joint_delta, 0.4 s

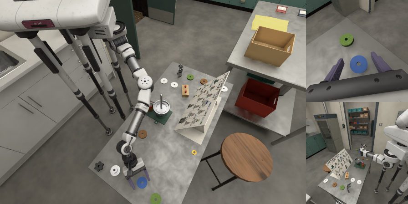R joints 55 79 98 58 139 53 -70, 372 -786 47, 31 -64 -70, -89 -45 1, 77. Torso joints 678. Base. Camera 477 -847 928, -3 54 -84, 100 -2 -5

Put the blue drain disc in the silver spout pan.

R502484507491517486490500 B500500500
